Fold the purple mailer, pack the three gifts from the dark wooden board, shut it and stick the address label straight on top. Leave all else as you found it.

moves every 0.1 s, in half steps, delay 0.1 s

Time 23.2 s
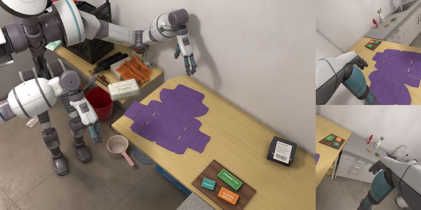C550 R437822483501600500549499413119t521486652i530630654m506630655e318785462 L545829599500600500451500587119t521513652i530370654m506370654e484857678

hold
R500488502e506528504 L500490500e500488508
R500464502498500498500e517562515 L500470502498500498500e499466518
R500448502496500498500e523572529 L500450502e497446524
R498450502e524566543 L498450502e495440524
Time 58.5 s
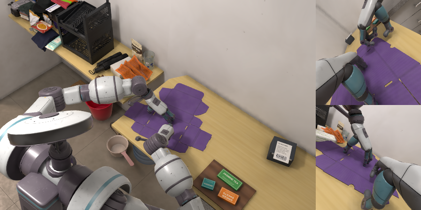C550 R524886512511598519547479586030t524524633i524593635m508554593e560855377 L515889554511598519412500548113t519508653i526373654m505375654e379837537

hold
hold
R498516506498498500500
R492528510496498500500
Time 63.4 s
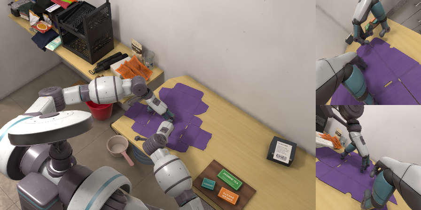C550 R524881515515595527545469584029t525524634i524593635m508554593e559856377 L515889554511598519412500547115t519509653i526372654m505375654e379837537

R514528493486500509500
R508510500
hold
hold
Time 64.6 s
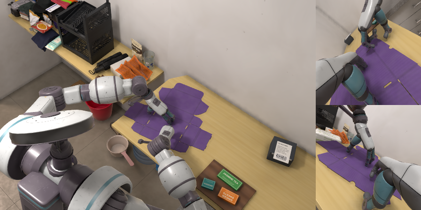C550 R524887511509597521539478589035t521520640i523596641m508554593e562853373 L514889553510598519413499549114t521508653i527372654m505375655e379837537

R474504465504500498500 L488512465500510506500i504504501m501500500
R472506463e495502472 L486512463500512504500
R470506459502500500500e497502472 L486512459502514504500i505504502
R470502459502500500500e495504470 L486514459502514506500i505504502
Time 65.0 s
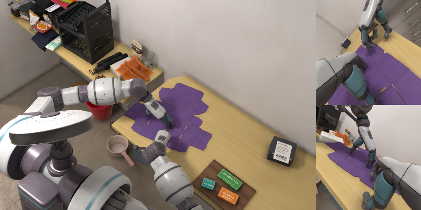C550 R519887504510597523538475589035t523520640i523596641m508554593e561854367 L512888546511598519416499555115t521509653i527373654m506375655e376838537

R470506459502500500500e491508470 L486514459500512506500
R472502463504500498500e491506474 L486514459500512506500i505504501
R472506465e491506476 L486514461502512504500i504504501
R474504469502500498500e493506478 L486514465502512504500
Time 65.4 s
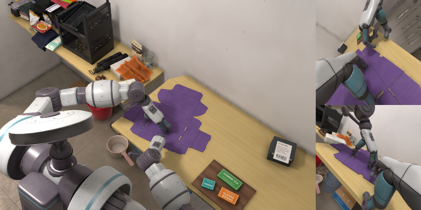C550 R512887496510596526538472588035t523520640i523596641m508554593e559855361 L510888539512598518421499561114t522509653i529375655m506375655e374838537

R479502475502498498500 L489514471502510506500
R483504479502496500500 L491516476502508506500
R491502488502494500500 L493518484502506506500
R496504496502492498500 L496522492
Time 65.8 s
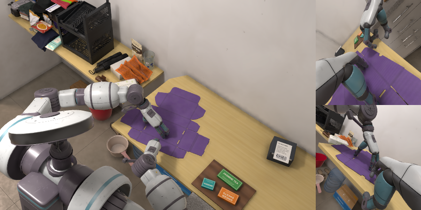C550 R508887491511595528536470588035t523520640i523596641m508554593e558855357 L508888533514598517424499565114t522509653i530375655m506375655e373839536

R498504502502490498500 L498526496
R498504502502490500500 L498530496i504503501
R502502502502494500500 L498534496
L498536496i505503501
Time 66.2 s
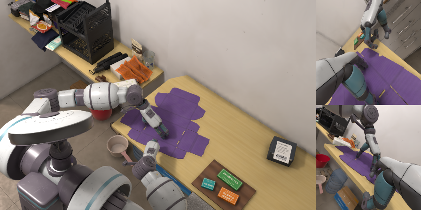C550 R507887490511595530530468590035t523520640i523596641m508554593e559853355 L508889532515598516425501566114t521509653i529375655m506375655e372839536

hold
hold
hold
hold
hold
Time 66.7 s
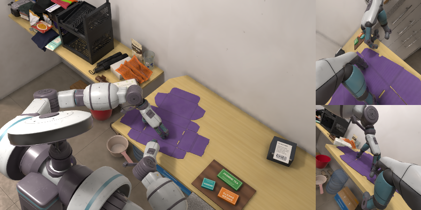C550 R507887490510595531529467590035t523520640i523596641m508554593e560853354 L508889532515598515425501566114t521510653i529375655m506375655e372840536

Li506502501
R502498502 Li506502500
Lt502499501i507502500
R504498502
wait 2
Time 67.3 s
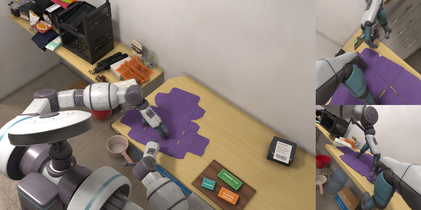C550 R507887490510595531529467590035t523520640i523596641m508554593e560853354 L508889532515598515425502566114t521510653i529375654m506375655e372840536

Lt502499500
L498530498t502502499i507499501m500497500
L498520498t502506498i508495499m500493499
L498510496t502511496i508490497m500490497
L500496496t502516493i506485493m500489495
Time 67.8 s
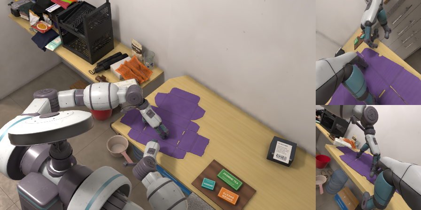C550 R507887490510595531529468590035t523520640i523596641m508554593e560853354 L508889532515598516425501566118t521510652i531372654m506372654e372840536

L498486498t500516491i505482489m500489493
L500480498t497511493i504479485m500489493
L498484504502498502500t498509494i496487488m500489492
L497496512500494502500t499508494i493490491m500488491
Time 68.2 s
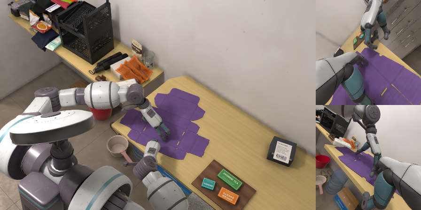C550 R507886490510594531529467590035t523520640i523596641m508554593e560853354 L508886532512598518425498566119t522529644i537356646m506359647e373838537

L497506518498490500500t501507493i493495495m500491492
L497508520498490500500m500494495
L495510520500490500500t500501497e490496500
L495508520500490498500i499500500e490496500
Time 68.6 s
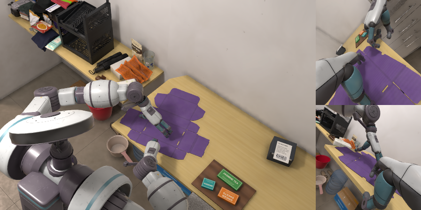C550 R507886490510595531529467590035t523520640i523596641m508554593e560853354 L507885535511598518421498562119t522538636i531347636m506347638e372837537

L497508520500488498500
L497510518498488500500
L497508518498490500500
L497508520500490498500
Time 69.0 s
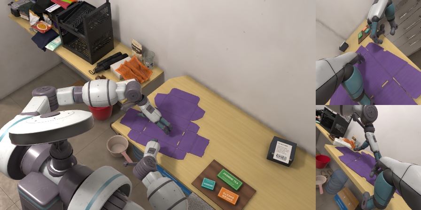C550 R507886490510595531529467590035t523520640i523596641m508554593e560853354 L506886539510598518417498555119t521538635i530346636m506346637e370837537

L497508520500490498500
L497508518500488498500
L497508518500488500500
L495508520500490500500
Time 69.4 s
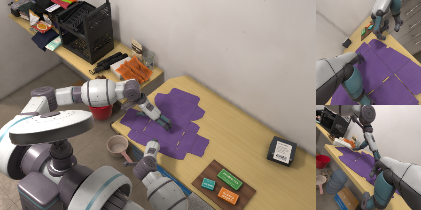C550 R507886490510595531529467590035t523520640i523596641m508554593e560853354 L506887544510598519413500548119t521538635i530347636m506346637e369837537

L497504516498492498500
L498504508
L500504502500498500500
hold
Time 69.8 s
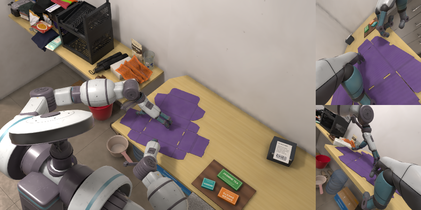C550 R507887490510595531529467590035t523520640i523596641m508554593e560853354 L505888547510598518410501543119t521538635i530347636m506346637e368838536

L500502498
L496508496t500504497i500496497m500496497
L490516494500500498500t500507494i500494494m500494494
L488524495
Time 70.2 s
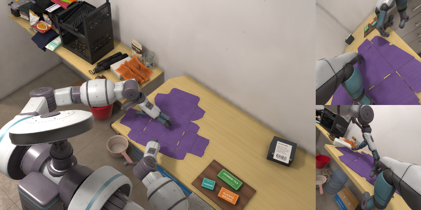C550 R507887490510595531529467590035t523520640i523596641m508554593e560853354 L505888547509598519410500543119t521538635i530346636m506345637e367838536

L492524498t500504497
L498522498
L502518500
L502516500
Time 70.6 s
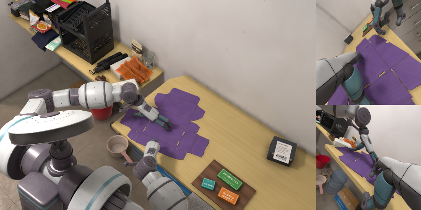C550 R507887490510595531529467590035t523520640i523596641m508554593e560853354 L503893546510598519410501543119t521544630i530341630m506340632e365840535

L500512500
L498510498
L498510494498504500500
L498508490498508500500t502499501
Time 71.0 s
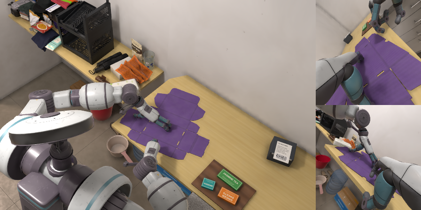C550 R507887490510595531529467590035t523520640i523596641m508554593e560853354 L504895546510598519410501543119t520545629i529340630m506340632e366840534

L497508488498512498500
L499508484500512498500i502501501
L499508482500514498500t503499501
L499508480498514498500i502501502
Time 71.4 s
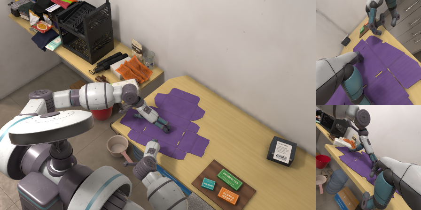C550 R507887490510595531529468590035t523520640i523596641m508554593e560853354 L503895544511598518413500549119t520545629i529340629m506340631e366840535

L499508480498514500500t503499501
L501508480498514500500i502502502
L501508480498514498500
L499508484498512498500t503498501
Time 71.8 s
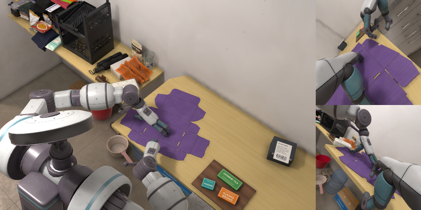C550 R507887490510595531529468590035t523520640i523596641m508554593e560853354 L503895540512598517418500557119t521545629i529339630m506340631e367840535

L499508484498510500500i503502502
L499508488500508500500t502498502
hold
Li502503502
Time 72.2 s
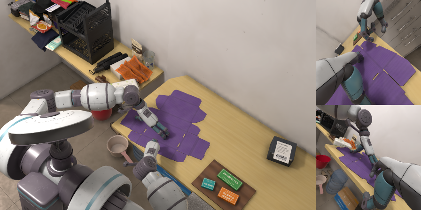C550 R507887490510595531529468590035t523520640i523596641m508554593e560853354 L503895538514598516422500563119t522545629i530339630m506340631e368840535

Lt501497502
hold
Lt500500501i503489487m500508511
Lt500500501i507482483m501506510
Li510480481m501508511
Li504490491m501509511
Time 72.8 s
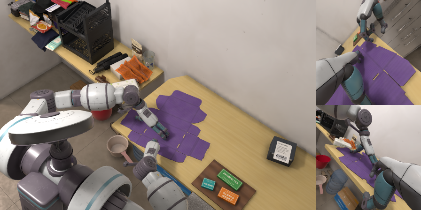C550 R507887490510595531529467590035t523520640i523596641m508554593e560853354 L503894537515598516423502564119t522545630i533331621m506341637e367840535

Lt501500500i500498499m502509511
Li497502503m503510510
Li498502503m504504506
hold
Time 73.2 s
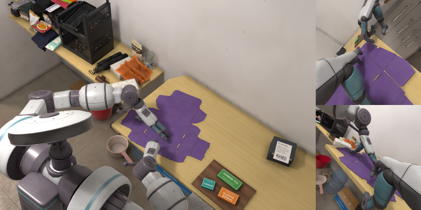C550 R507887490510595531529467590035t523520640i523596641m508554593e560853354 L503893537518597514423505564119t522545630i537321613m506343645e366841534

hold
L502522500504500510500
Li500500501m499476484
Lm498475483
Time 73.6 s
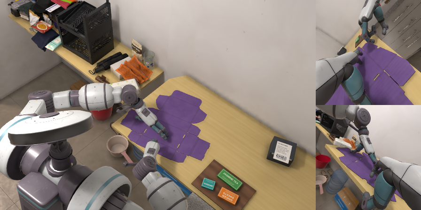C550 R507887490510595531529468590035t523520640i523596641m508554593e560853354 L503893537519597513423506563119t522545630i536322615m507342646e366841534

L502518500m497476481
Lm498487488
L500504500m500496498
L498492500m501500503
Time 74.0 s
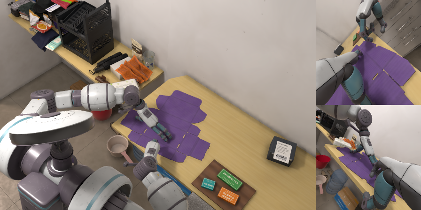C550 R507887490510595531529467590035t523520640i523596641m508554593e560853354 L503895537513598517423500563119t522546630i536322616m505315627e368840535

L500484500m501501503
L500480500m501498500
L498484504498496498500i501500502m501496497e494488504
L497492512498488500500i501500503
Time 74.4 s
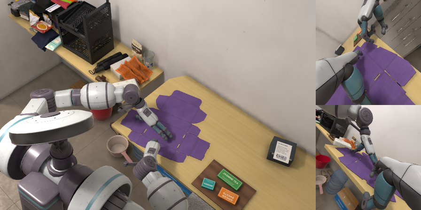C550 R507886490510595531529467590035t523520640i523596641m508554593e560853354 L503892537514598516423501564119t522545630i536322616m506313628e368839535

L495500518500482500500i501501503m500499499
L493504518500480500500i501501502
L493502520500480498500
L495500522500482498500
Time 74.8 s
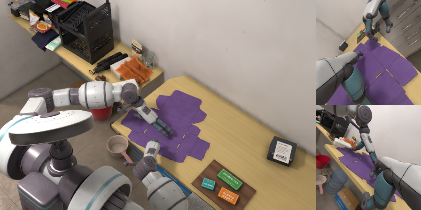C550 R507887490510595531529468590035t523520640i523596641m508554593e560853354 L502891540512598517416501554119t522545630i537323619m506311626e365838535

L495504516500486500500
L498502508500492500500
L500502502
hold
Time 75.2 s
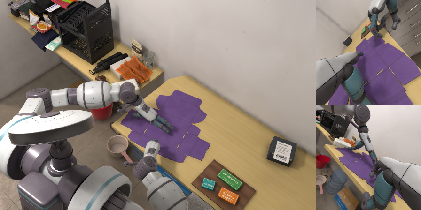C550 R507887490510595531529467590035t523520640i523596641m508554593e560853354 L501891544511598518411502546119t522545630i537323619m506311626e363838535

hold
hold
hold
L498502500
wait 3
L503514514504500502500
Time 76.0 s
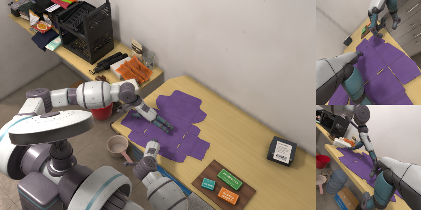C550 R507887490510595531529467590035t523520640i523596641m508554593e560853354 L501891544511598518411502546119t522545630i537323619m506311626e363838535

L505526526508500504500
L505526522508498504500
L502518508
L500514500
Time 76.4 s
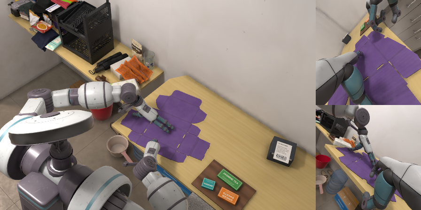C550 R507887490510595531529468590035t523520640i523596641m508554593e560853354 L502895548509597522411498545119t522546630i537323619m506310626e365839535

L498514498500502500500
L498512496498504498500
L498512494498508498500i501501501
L498512490498512498500i502501502
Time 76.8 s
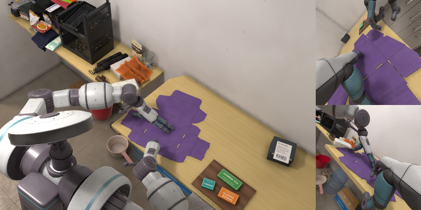C550 R507887490510595531529467590035t523520640i523596641m508554593e560853354 L502896548508597523411496546119t522546630i537322619m506310625e365839535

L497510488498514496500i503502503m501500501
L497510486498516496500i503503504m502501502
L499510484498516496500i504504504m503502502
L499512484498516498500i503504504
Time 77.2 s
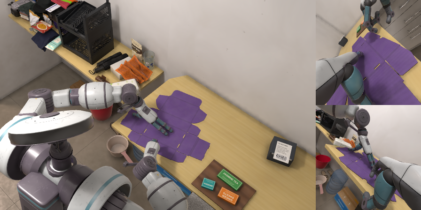C550 R507887490510595531529468590035t523520640i523596641m508554593e560853354 L501896546510597523415496553119t522546630i537322619m506310625e365839535

L499512484498516498500
L501512486498514498500
L501512488498512498500
L502516492
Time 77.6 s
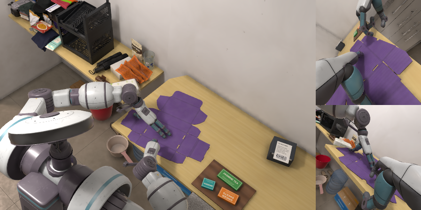C550 R507887490510595531529468590035t523520640i523596641m508554593e560853354 L501895543513597521420497560119t522546630i538324620m508311627e365839535

L500520494
L500524496498504500500
L502528496i500499498m497499498
L502528496498504498500i501498498m496498498
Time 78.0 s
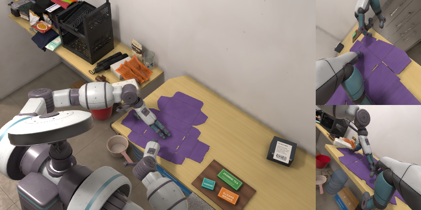C550 R507887490510595531529467590035t523520640i523596641m508554593e560853354 L501896543513597521422497562119t521546630i537323620m507311626e366839535

R502500504 L502528496m496498499
Li503500501m498501502
Li504504505m501503504
Li505508509m504506507
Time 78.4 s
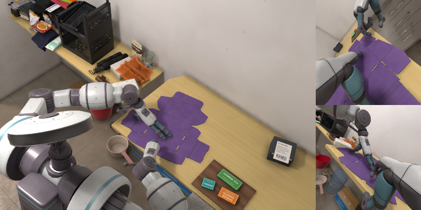C550 R507887490510595531529468590035t523520640i523596641m508554593e560853354 L501896542512597522422495562119t521546630i536319615m503308623e366839535

L502520498
L502518498
L498518492
L493518486
